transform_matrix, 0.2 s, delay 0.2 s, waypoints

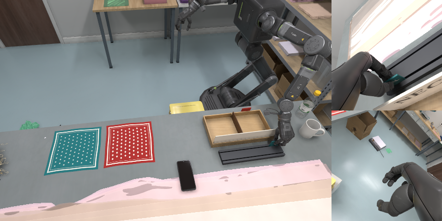R 486 -35 325, -1 0 -100, 100 0 -1, 40, tips 15 19 124, 24 74 125, 6 75 125, -10 40 66, -21 39 59. L 151 778 62, 0 2 -100, -8 -100 -2, 1, tips 15 -37 125, 24 -52 126, 6 -54 126, -10 -40 66, -21 -39 60. Base. Camera 895 1246 1081, -14 -62 -77, -98 21 1
right matrix: 0.001 1.000 -0.005 0.486 1.000 -0.001 -0.003 -0.035 -0.003 -0.005 -1.000 0.325; gripper: 0.040; thumb: 0.015 0.019 0.124; index: 0.024 0.074 0.125; middle: 0.006 0.075 0.125; ring: -0.010 0.040 0.066; little: -0.021 0.039 0.059
left matrix: 0.997 -0.077 0.004 0.151 -0.077 -0.997 0.016 0.778 0.003 -0.016 -1.000 0.062; gripper: 0.001; thumb: 0.015 -0.037 0.125; index: 0.024 -0.052 0.126; middle: 0.006 -0.054 0.126; ring: -0.010 -0.040 0.066; little: -0.021 -0.039 0.060
base: 0.000 0.000 0.000

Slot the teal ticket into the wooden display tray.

right matrix: 0.002 1.000 -0.003 0.486 1.000 -0.002 -0.001 -0.035 -0.001 -0.003 -1.000 0.325; gripper: 0.041
left matrix: 0.997 -0.075 -0.001 0.151 -0.075 -0.997 0.004 0.778 -0.001 -0.004 -1.000 0.142; gripper: 0.000; thumb: 0.017 -0.054 0.118; index: 0.022 -0.045 0.123; middle: 0.006 -0.047 0.121; ring: -0.010 -0.040 0.061; little: -0.020 -0.040 0.054
